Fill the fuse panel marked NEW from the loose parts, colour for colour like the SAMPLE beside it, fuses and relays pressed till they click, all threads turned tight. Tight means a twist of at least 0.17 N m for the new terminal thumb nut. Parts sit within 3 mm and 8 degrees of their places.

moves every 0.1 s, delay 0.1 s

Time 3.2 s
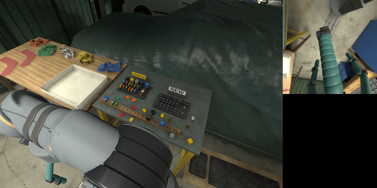C548 R444627287499600500564501423128e497547261 E550548

hold
B499503502
B496510507
B491519514
B487529521
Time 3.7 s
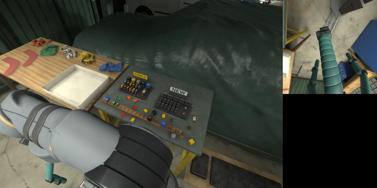C548 R443626287499600500564501423128e497547261 E550548

B485539527
B482547533
B480553537
B480559541
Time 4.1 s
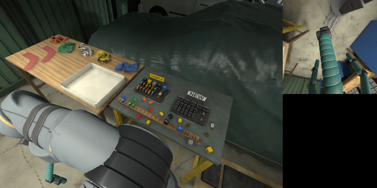C548 R444627287499600500564501423128e499547260 E550548

B481563543
B483565544
B485566544
B487564543
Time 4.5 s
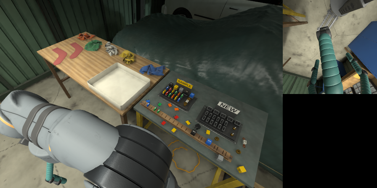C548 R444627287499600500564501423128e500547259 E550548

B490560540
B493556537
B495549533
B497540527
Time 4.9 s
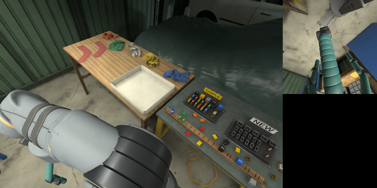C548 R444627287499600500564501423128e499547259 E550548

B499530520
B500521514
B500510507
hold
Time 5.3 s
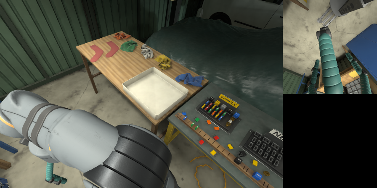C548 R444627287499600500564500423128e497547260 E550548

hold
hold
hold
hold
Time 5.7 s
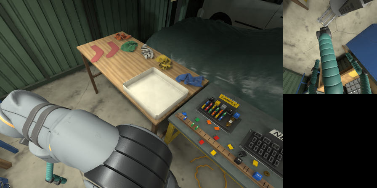C548 R444627287499600500564501423128e496547261 E550548

hold
hold
hold
R500503500
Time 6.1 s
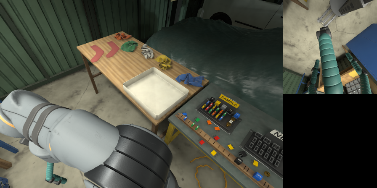C548 R444627287499600500564501423128e496547261 E550548

R500509500e500509500
R500517500e500518500
R500523500e500523500
R500527501e500522501
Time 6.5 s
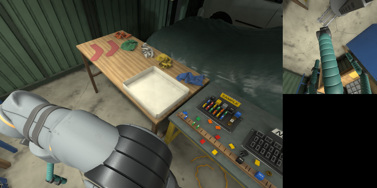C548 R444627287499600500564501423128e496546261 E550548

R500525500e500521500
R500522500e500521500
R500520500e500521500
R500520500e500521500
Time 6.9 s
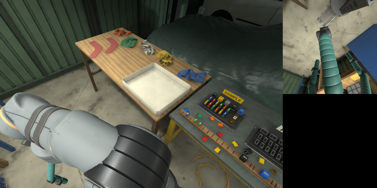C548 R444629287499600500564501423128e496546261 E550548

R500520500e500521500
R500518500e500521500
R500514500e501520499
hold
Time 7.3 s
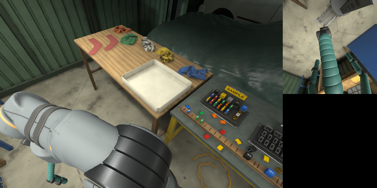C548 R444628287499600500564501423128e496546261 E550548

hold
hold
hold
hold
E498500
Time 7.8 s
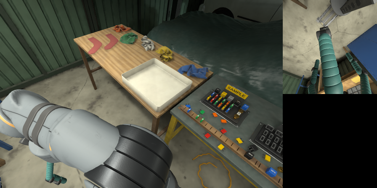C548 R444627287499600500564501423128e497547261 E550548

E483500
E454500
E419501
E390501
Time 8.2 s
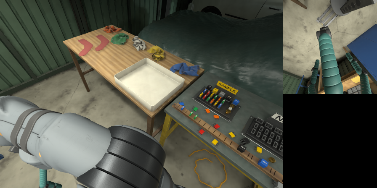C548 R438627281499600500571501430128e493547261 E544548

E372501
E370501
E384501
E413501
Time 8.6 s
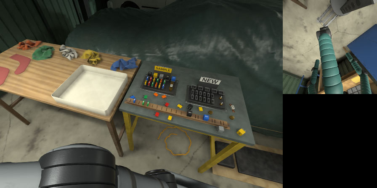C549 R421627243499600500597501475128e479547253 E514549

hold
hold
hold
hold
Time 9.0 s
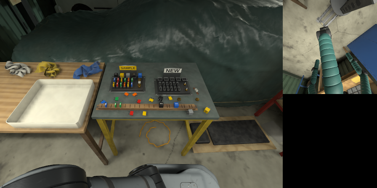C549 R420626225499600499600501498128e474547248 E500549

hold
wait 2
R501500501500500500460
R501501503500500500460
R502501508500501500460
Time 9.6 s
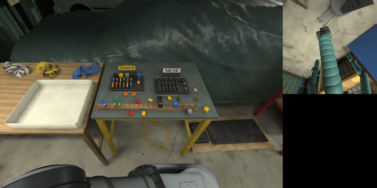C549 R420626225499600499600501499125e474547248 E500549

R504501514500502500460
R506501521500503500460
R508502527500504500460
R510503533500504500460
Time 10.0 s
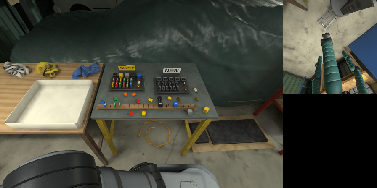C549 R422627232499600500600501495092e477545252 E500549

R511503539500505499460
R513503545500506499465
R514504549500507500500
R515504551500507500500
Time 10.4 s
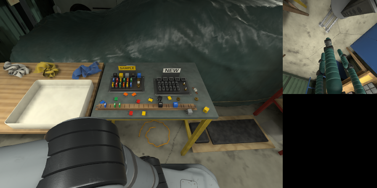C549 R428629249499600499599501487056e483543261 E500549

R515504552501507499500
R514504552501507499500
R514504551500507499500
R515504552500507499500
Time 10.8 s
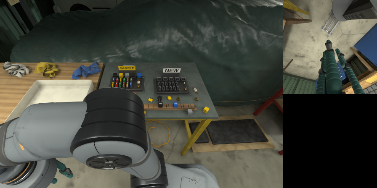C549 R434631272499600499597501477044e490541272 E500549

R516504552501507499500
R516505553501507500500
R518506554501507500500
R522506557500508500500
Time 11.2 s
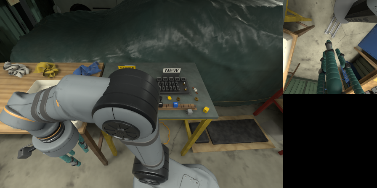C549 R441633294499600499594500467044e495541282 E500549

R527508558500509499500
R533510559501510499500
R538511558501511500500
R542512556501511500500
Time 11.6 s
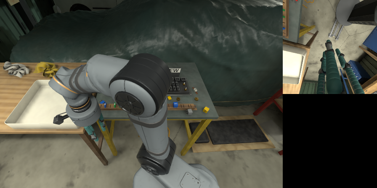C549 R454636319500600499589500454044e500541292 E500549

R545513554501511500500
R546513549501510500500
R546513544501510500500
R546513539501509500500
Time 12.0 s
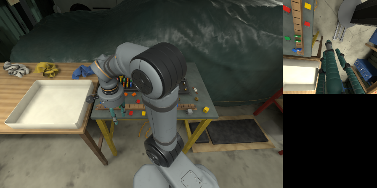C549 R473642341500600500581500441044e508541302 E500549

R546513534501509499500
R544513531501509499500
R543513530501508500500
R543513529501508500500
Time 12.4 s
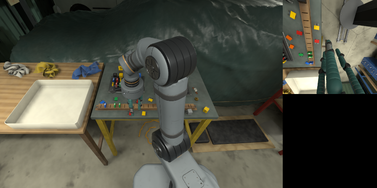C549 R493648356500600500572500430044e516542312 E500549

R544513530501508500500
R543513530501508500500
R543512529501508499500
R542512528501508499500
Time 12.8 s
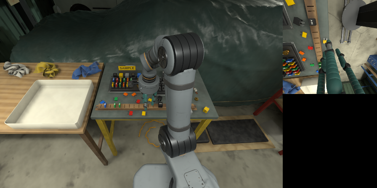C549 R512654369499600500563501422044e523544322 E500549

R539511527501507500500
R534510524501507500500
R530510521501506500500
R523512516501504500500
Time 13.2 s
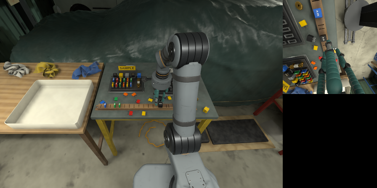C549 R528658380500600501554501416044e532548332 E500549

R517514511501503500500
R511516507
R506517504501502499500
R502513502
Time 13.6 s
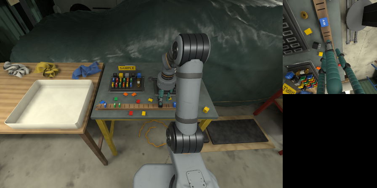C549 R535665384500600501551501414044e536552339 E500549

R500508500
R500503500
hold
hold
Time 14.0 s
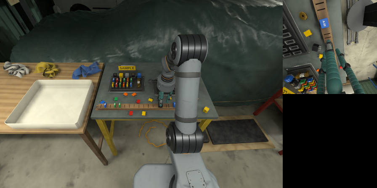C549 R536668384500600502550501413044e536553341 E500549

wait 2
R501503500501500501500
R502507500501500502500
R502512500501500503500
R502515500501500503500
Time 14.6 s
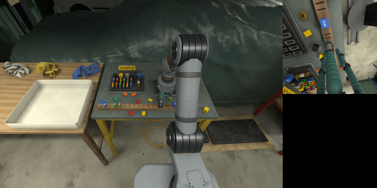C549 R536669385499600503550503414044e537553342 E500549

R501512500
R500508501
R500505500
R500504500
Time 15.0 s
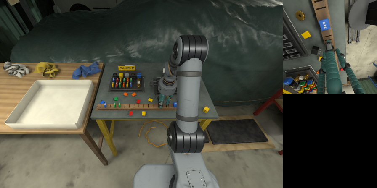C549 R536674385496600503550505414044e538556345 E500549

hold
hold
R500500500500500500488
hold
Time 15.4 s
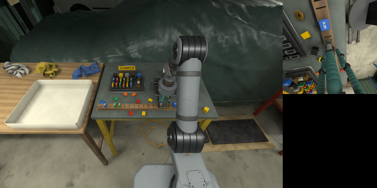C549 R536675385496600504550505414044e538556345 E500549

hold
hold
hold
hold
R500490500500500500490
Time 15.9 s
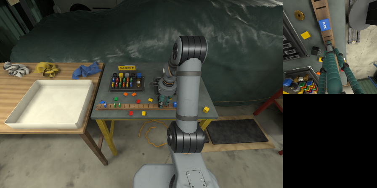C549 R536676385496600504550505414034e538556345 E500549

R500479502501500500490
R501471511502500500490
R501471523502500500500
R502481540504500499500
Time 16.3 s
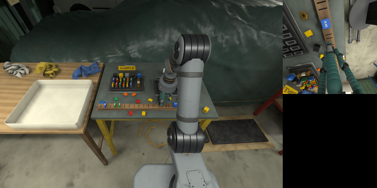C549 R537668387496600505550506414033e539553341 E500549

R502494553506500499500
R502501560507500499500
R502501562508500499500
R503501563509500499500
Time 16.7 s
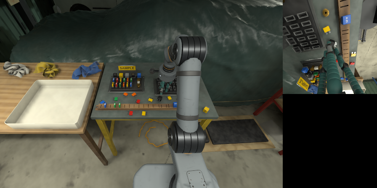C549 R538663407498599511550511414032e539559348 E500549

R503501563509500500500
R502504560509500500500
R502506555509500499500
R502507541507500499500
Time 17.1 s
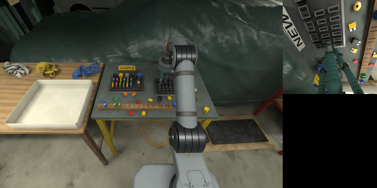C549 R539663432499598521550519415032e540574361 E500549

R501507526
R500504513503500500500
hold
hold
